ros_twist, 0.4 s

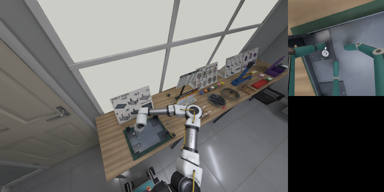R 516 -130 20, 14 14 -98, -69 -70 -19, 48, tips 0 -34 200, 25 15 199, -25 14 199. Base. Camera 174 -41 957, 59 -29 -75, -44 -90 0

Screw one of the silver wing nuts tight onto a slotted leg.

twist: {linear: {x: 0.004, y: 0.005, z: 0.034}, angular: {x: 0.00, y: 0.00, z: 0.00}}
gripper: {position: 0.044}
thumb: {thumb_x: 0.000, thumb_y: 0.009, thumb_z: -0.001}
index: {index_x: 0.000, index_y: 0.000, index_z: 0.000}
middle: {middle_x: 0.000, middle_y: 0.000, middle_z: 0.000}
cmd_vel: {linear: {x: 0.000, y: 0.000}, angular: {z: 0.000}}
